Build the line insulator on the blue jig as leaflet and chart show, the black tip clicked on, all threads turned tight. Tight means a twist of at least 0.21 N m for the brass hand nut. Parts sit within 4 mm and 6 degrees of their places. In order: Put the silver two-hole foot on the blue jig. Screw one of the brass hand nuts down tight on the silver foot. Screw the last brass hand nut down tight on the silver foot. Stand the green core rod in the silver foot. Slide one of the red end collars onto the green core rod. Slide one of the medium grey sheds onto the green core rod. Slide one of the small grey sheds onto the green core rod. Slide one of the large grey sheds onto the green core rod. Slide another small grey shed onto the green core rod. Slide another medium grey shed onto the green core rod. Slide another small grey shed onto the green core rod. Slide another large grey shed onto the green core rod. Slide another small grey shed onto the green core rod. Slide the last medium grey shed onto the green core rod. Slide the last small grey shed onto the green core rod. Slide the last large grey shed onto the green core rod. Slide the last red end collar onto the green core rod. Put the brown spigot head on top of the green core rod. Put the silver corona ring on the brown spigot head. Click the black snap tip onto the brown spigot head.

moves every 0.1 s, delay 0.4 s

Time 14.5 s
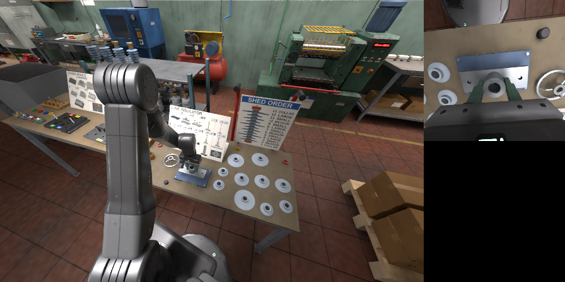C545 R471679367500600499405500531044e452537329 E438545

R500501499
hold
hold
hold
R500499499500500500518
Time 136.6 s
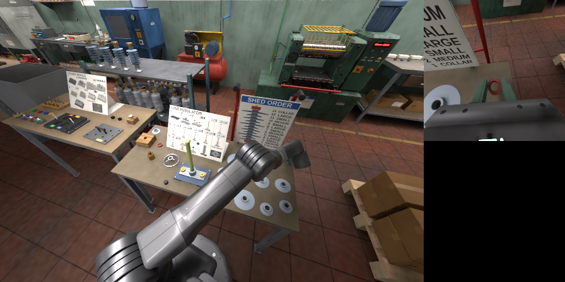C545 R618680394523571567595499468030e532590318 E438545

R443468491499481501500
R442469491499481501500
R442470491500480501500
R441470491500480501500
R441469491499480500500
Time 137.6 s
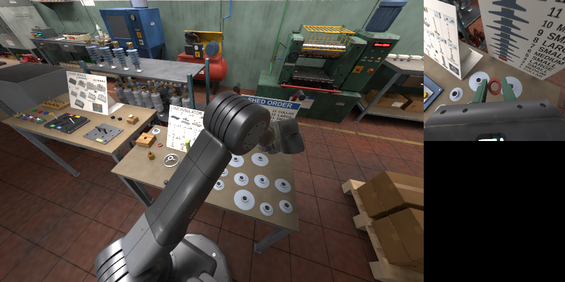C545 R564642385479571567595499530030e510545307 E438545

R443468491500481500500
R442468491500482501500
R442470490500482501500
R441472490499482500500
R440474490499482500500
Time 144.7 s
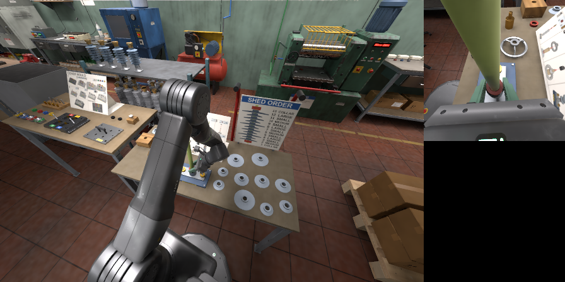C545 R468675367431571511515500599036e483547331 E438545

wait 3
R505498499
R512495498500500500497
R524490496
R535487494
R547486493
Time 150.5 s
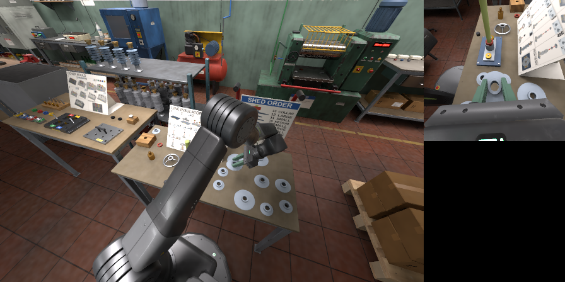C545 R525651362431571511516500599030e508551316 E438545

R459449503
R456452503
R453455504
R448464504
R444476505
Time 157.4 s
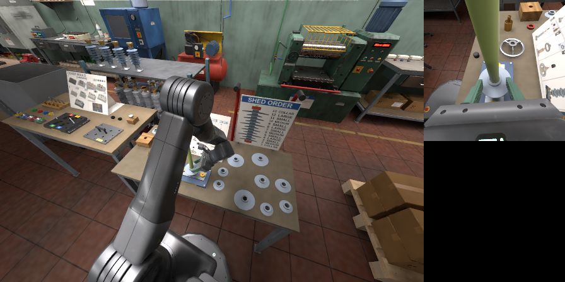C545 R473669367430570511515500599052e485545327 E438545

R537520478
R525523483
R513521490
R505516495
R501510499
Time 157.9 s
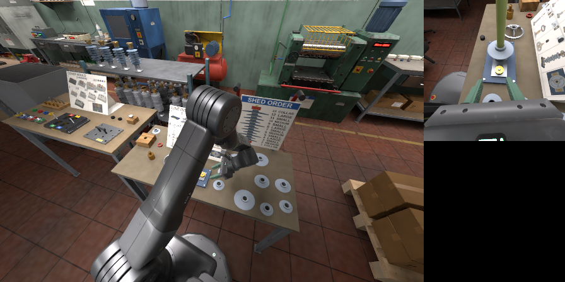C545 R499669356430570512516499599052e500548320 E438545

R500506500
hold
hold
hold
hold
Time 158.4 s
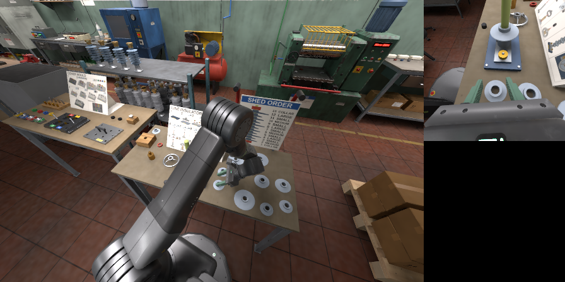C545 R507679351430570511515499599052e508555321 E438545

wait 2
R499504499499500499500
R499509499
R499515499
R499518499
R499516499
R499511500
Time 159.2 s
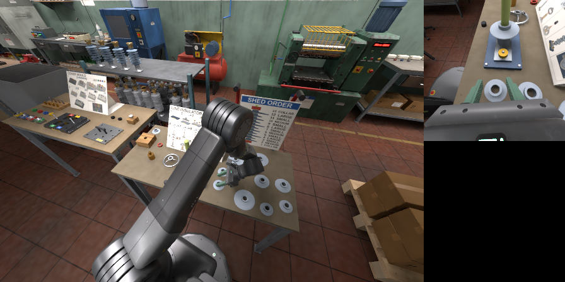C545 R507681351430571511515500599052e508556322 E438545

R499506500
R499503500
hold
hold
R499500499500500500476
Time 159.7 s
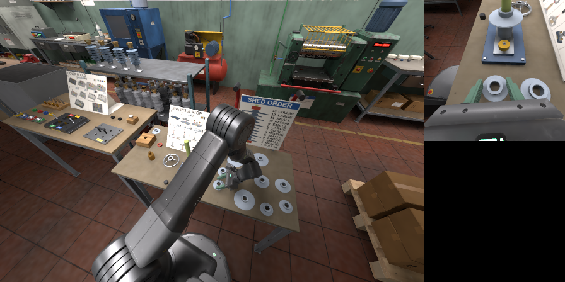C545 R507688351430571511515500599052e511562324 E438545

hold
hold
R499499500
hold
hold
R499500500500500500496
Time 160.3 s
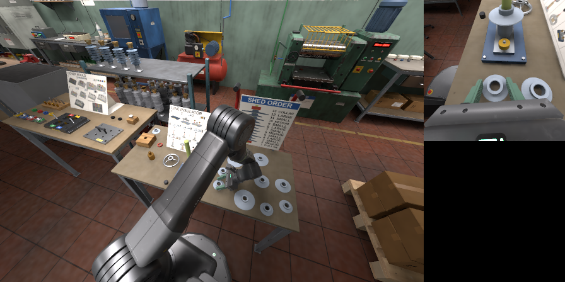C545 R507689351430571511515500599052e511563325 E438545

hold
R499500500500500499490
R499500500500500499490
R499499500500500500503
hold
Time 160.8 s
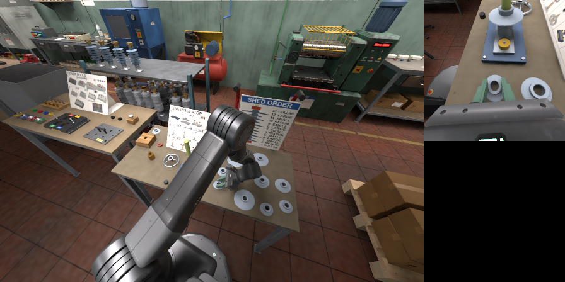C545 R507689351430571510515500599028e511563325 E438545

hold
R499499500500500500528
hold
hold
R499500499
hold
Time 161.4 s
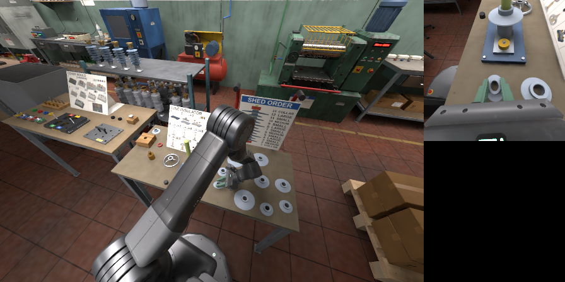C545 R507689351430571510515501599027e511563325 E438545

R499496499
R499491500
R499486500501500500500
R499482500
R499482499
R498487499
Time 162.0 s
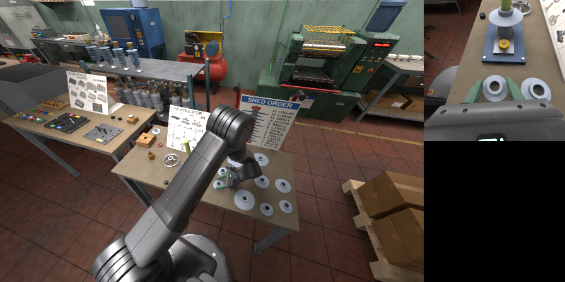C545 R507688351430571510515501599052e511562325 E438545

R499492500
R499495500
hold
hold
hold
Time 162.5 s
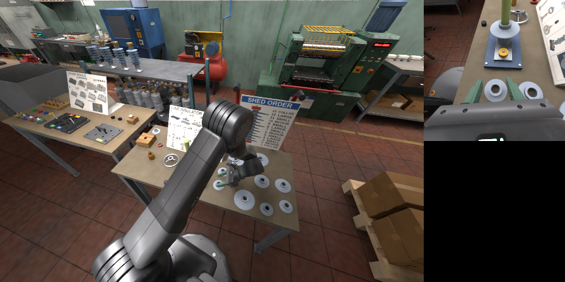C545 R507680351430571511515500599052e509557322 E438545

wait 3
R499504500
R499509500
R499515500500500499500
R499518500
R499515500
R499511499
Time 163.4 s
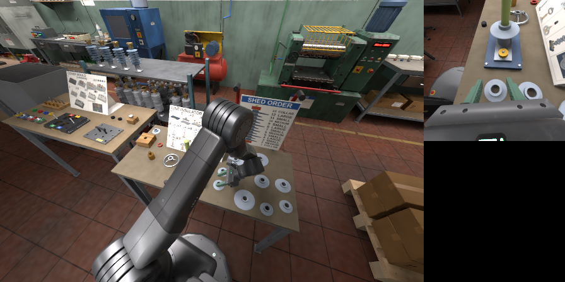C545 R507680351430571511515500599052e508556322 E438545

R499506499
R499503500
R499501500
hold
R499499500500500500475
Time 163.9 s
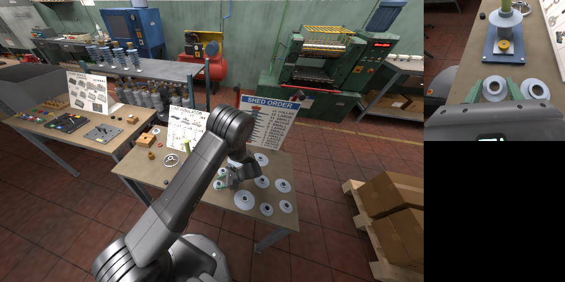C545 R507688351430571511515500599052e511562324 E438545

R499499500
hold
hold
hold
hold
hold
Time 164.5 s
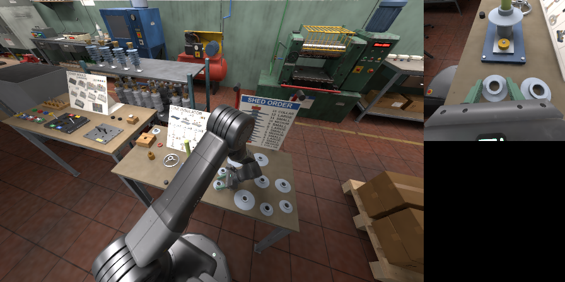C545 R507689351430571511515500599044e511563325 E438545

hold
R499494500
R499486500
R498472500
R496460500
R492448502
R488441505
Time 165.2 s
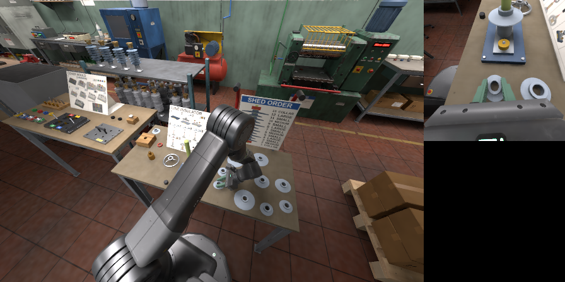C545 R507688351430571511515500599028e511562324 E438545

R485438506
R483438506
R483438507
R482438507
R481439507500499501500
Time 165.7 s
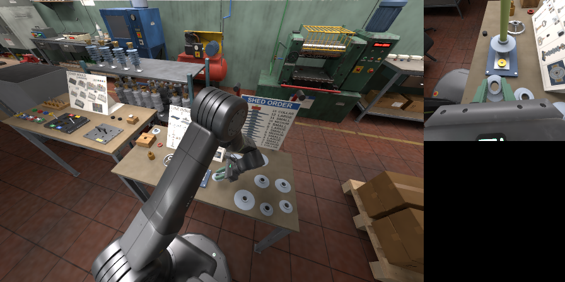C545 R505669352431571511515500599028e501545317 E438545

R479440508
R476442511
R470445512500500500500
R463455514
R458468517
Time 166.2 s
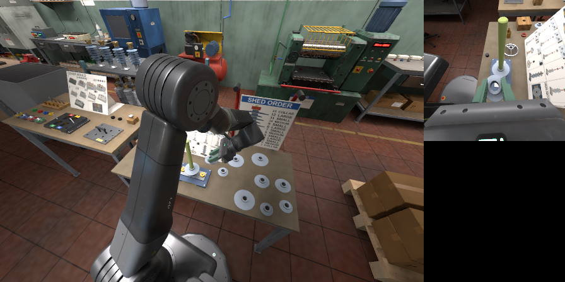C545 R495632356431571510515500599028e484527304 E438545

R459488516
R466504513500501501500
R478512508
R489513504
R496510501
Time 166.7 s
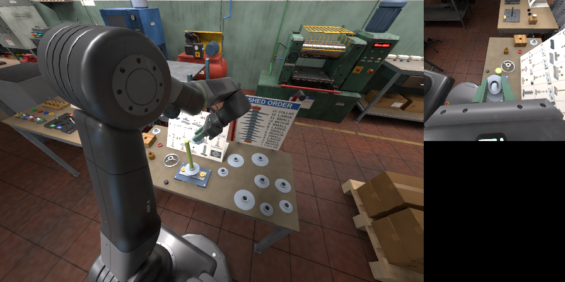C545 R478606364431572510515500599028e468518293 E438545

R498506500
R499502499
hold
hold
hold
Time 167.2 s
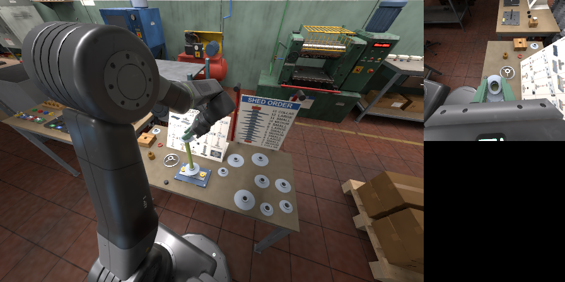C545 R468611368430571511515500599028e466518295 E438545

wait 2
R498503500
R496506500
R496507500
R497506499
R498505499
R499503499
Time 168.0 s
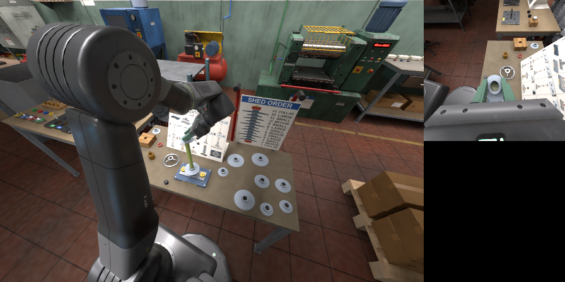C545 R468612368430571511515500599028e466518296 E438545

R500503499
R499504499500500500497
R499505500
R499506500
R499507500500500499493
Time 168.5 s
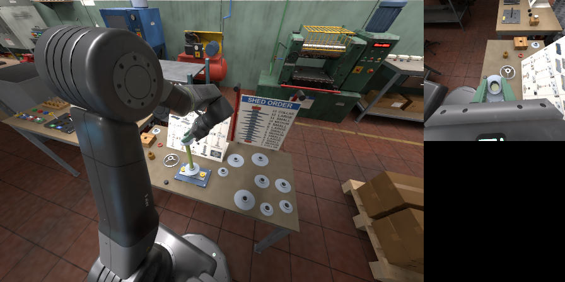C545 R467615368430571511515500599030e466519297 E438545

R499506499
R499505499
R499504499
hold
hold
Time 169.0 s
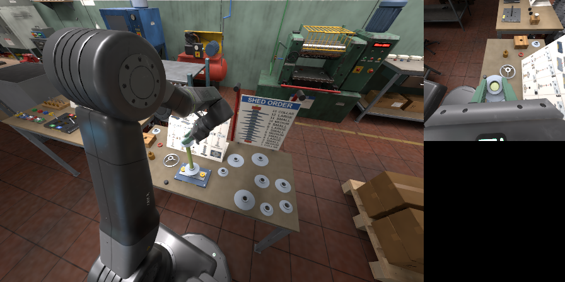C545 R467618368430571511515500599033e467520298 E438545

hold
R499505499
R500513499
R500526499
R500537499
R500546500
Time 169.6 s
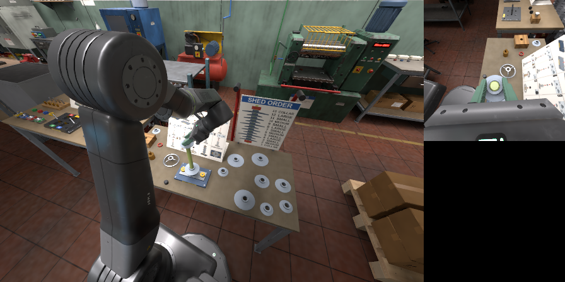C545 R467619368431571511515500599033e467520299 E438545

R501551499
R501554499
R501552499
R500546499
R500539498
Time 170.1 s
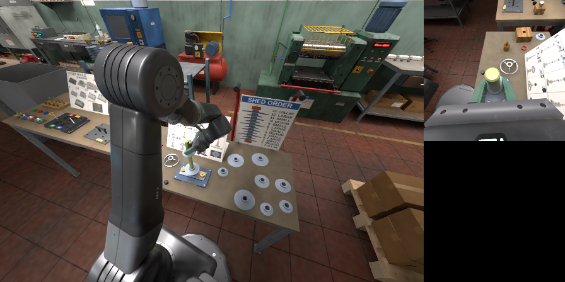C545 R467638368430571511515500599034e471526308 E438545

R500528498
R500517499
R500509500
R500505500500500500518
hold
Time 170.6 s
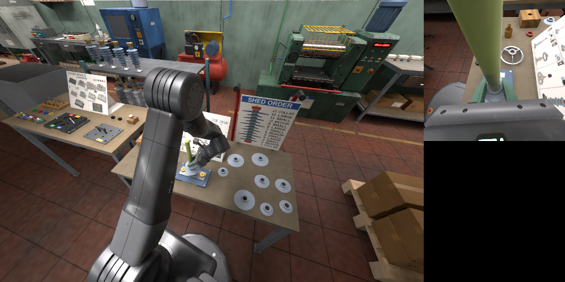C545 R468663367430571510515500599034e479539324 E438545

hold
hold
hold
R499500499
hold
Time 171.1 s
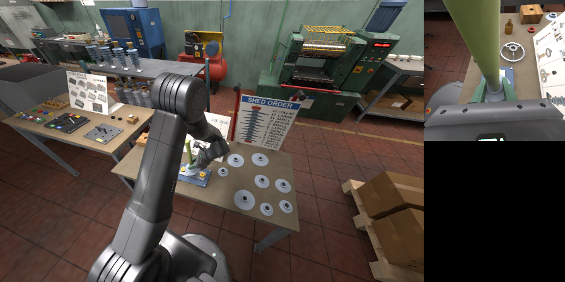C545 R468667368430571511515500599034e481542327 E438545

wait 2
R505497499
R514494498
R527490497
R538488499
R550489507501501500500
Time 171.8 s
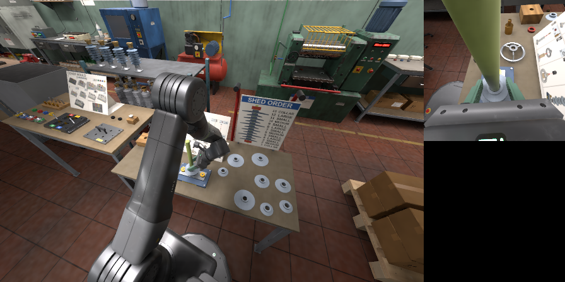C545 R468667368430571511515500599052e481542327 E438545

R557493516500502500500
R559497524500503500500
R558500529500503500500
R556503531500503500500
R555507533500504499500
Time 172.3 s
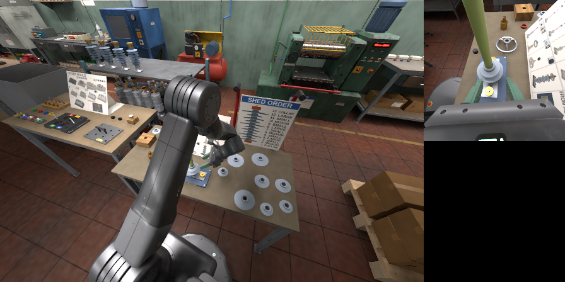C545 R485662368430571511516500599052e489543324 E438545

R552513533501504499500
R549519531501503500500
R539525526500503500500
R528528519
R515524511
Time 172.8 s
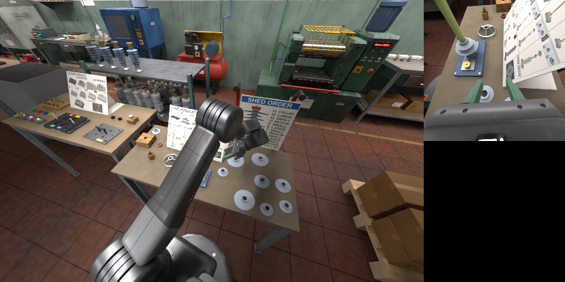C545 R520664385431571515522500598052e504559328 E438545

R506518505501501500500
R501510502
R499506501
hold
hold
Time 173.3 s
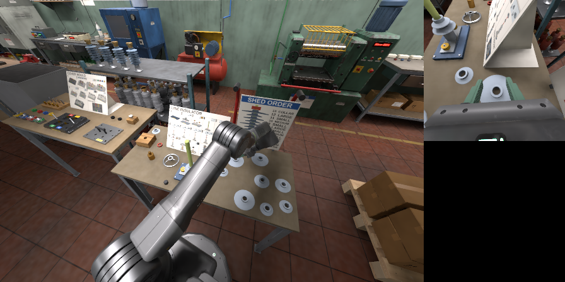C545 R536676396431571517525501597052e514583334 E438545

hold
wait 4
R499504499
R499509499
R499515499
R499518499
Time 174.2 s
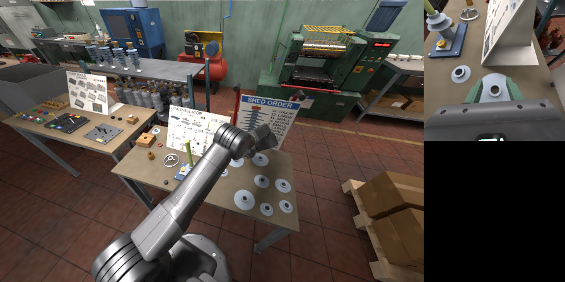C545 R536679396432571518526500597052e515586334 E438545

R499516499500500499500
R499511499
R498506500
R499503500
hold
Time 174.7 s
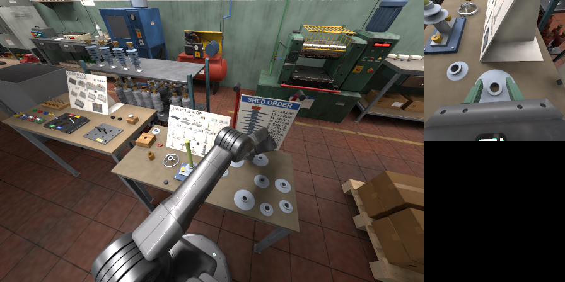C545 R536686396432571518525500597052e516590335 E438545

hold
R499499499500500500477
hold
hold
hold
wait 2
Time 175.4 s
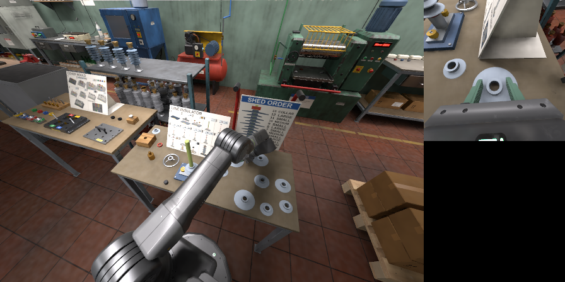C545 R536689396432571518526500597052e516593336 E438545

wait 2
R498494500500500500490
R498487499
R498474498
R497463497500499500500
R493453491500498500500
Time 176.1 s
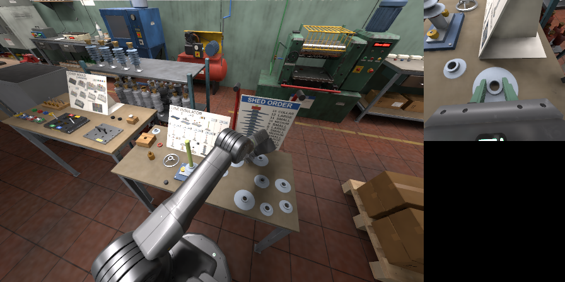C545 R536688396432571518525500597035e517593336 E438545

R487448484500497500500
R481445480500496500500
R476446480500495500500
R473447483500495500500
R470448484500495500500
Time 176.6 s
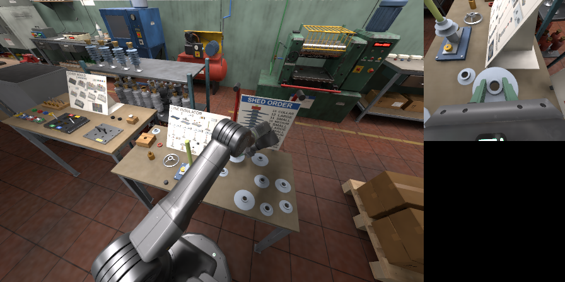C545 R534671393432571517524500597035e514580333 E438545

R468449486499494500500
R466450487499494500500
R463451488500494501500
R461453488500494501500
R458455488500493500500
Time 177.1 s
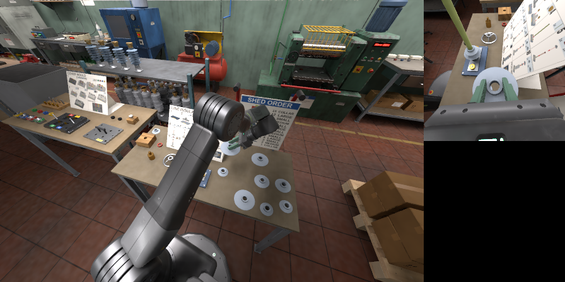C545 R521642384431571512516499599035e503554324 E438545

R456458488500492500500
R452462486500492501500
R450468485499492501500
R448477484499492500500
R449486484500491500500
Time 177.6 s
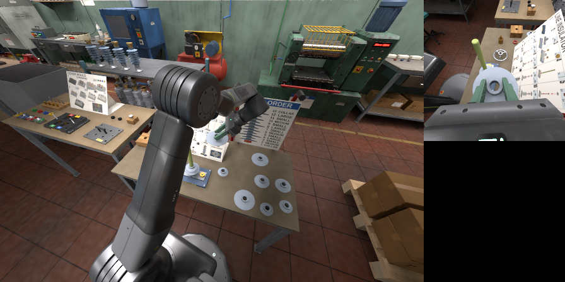C545 R501617377430572503504499600035e487535314 E438545

R457499485500492500500
R469510489500494501500
R482515494500497501500
R492512497500498500500
R497508498
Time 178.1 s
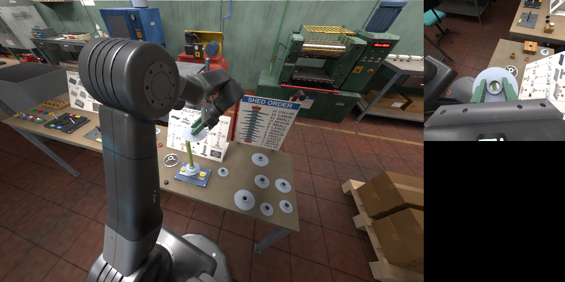C545 R477605370430571493491500600035e470523304 E438545

R499504499
R499502499
hold
hold
R500499499
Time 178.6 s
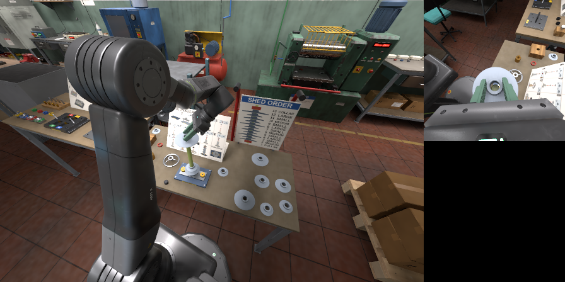C545 R468611367430571489484500599035e467522304 E438545

hold
hold
hold
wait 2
R499503500
R499505500
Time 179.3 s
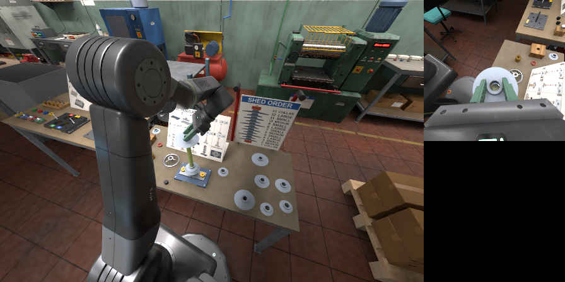C545 R468612367431571489484500599035e467522304 E438545

R499506500
R499506499
R499507499
R499508499
R499508499
R499508499
R500506499
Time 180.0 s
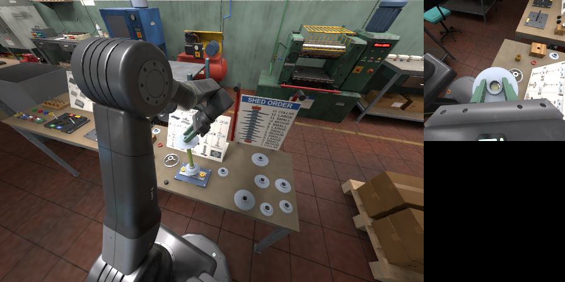C545 R468614367431571489484500599035e467523305 E438545

R500504499
hold
hold
hold
R499505499
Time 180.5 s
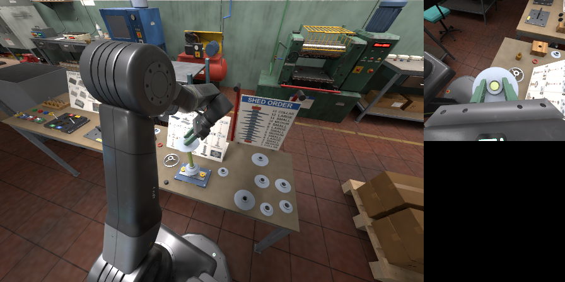C545 R468619367431571489484500599035e468524307 E438545

R499512499
R499523500500500501500
R499533500
R499543499
R499548499
R500550499
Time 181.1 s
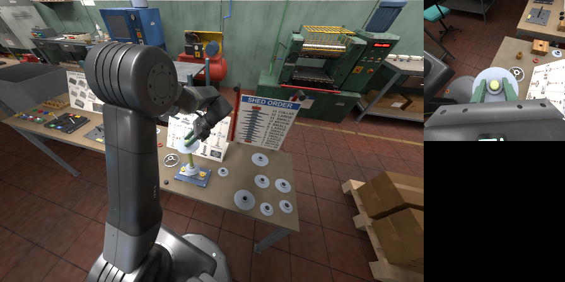C545 R468622367430571489484500599035e469525309 E438545

R500548499
R499542499
R499534499
R499524499
R500515499
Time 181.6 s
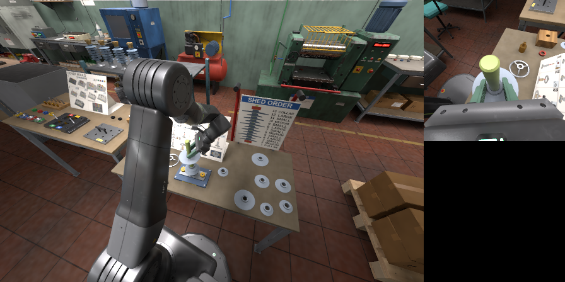C545 R468645367430570488484500599035e474535321 E438545

R500508499
R499504499500500499517
hold
hold
hold
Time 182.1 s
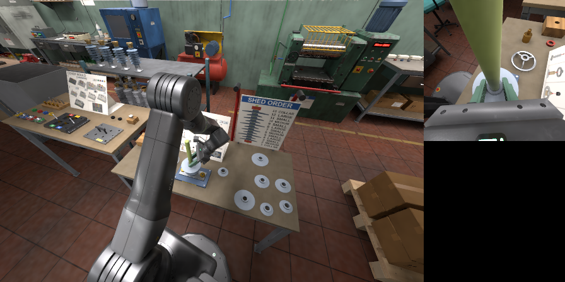C545 R468662367430570489484500599035e477543329 E438545

hold
hold
hold
hold
R506497501
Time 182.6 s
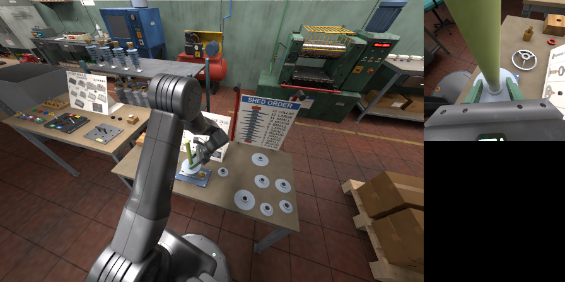C545 R468663367430571489484500599052e477544330 E438545

R514495502
R526491503
R538490505500499500500
R551495506500497500500
R559505506500495500500
R560517506500494500500
R555526505500494500500
R544532504500496500500
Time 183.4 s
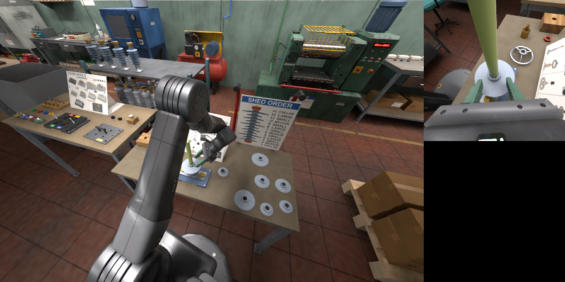C545 R479659369430571488484500599052e483545329 E438545

R532533502500498500500
R517528501
R507520500
R501512500
R499507500
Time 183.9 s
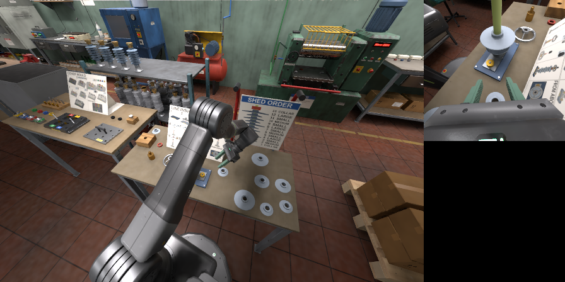C545 R507667372431571482475500597052e499564334 E438545

hold
R499500500
hold
hold
hold
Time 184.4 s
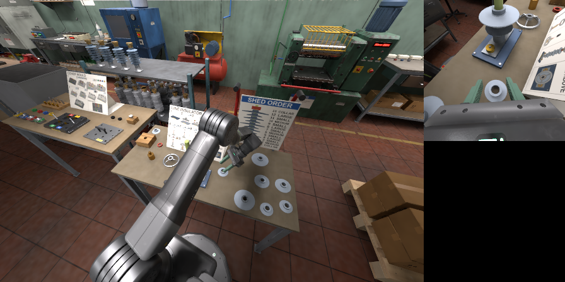C545 R514679372431570481474500597052e504573337 E438545

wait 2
R499504500
R499509499
R499515499
R499518499
R499516500
R499511500
R499506499
R499503499
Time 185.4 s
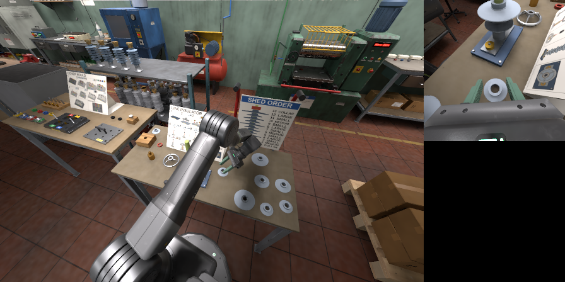C545 R514683372432570481474500597052e505575338 E438545

hold
R499500500
R499500500501500500475
hold
hold
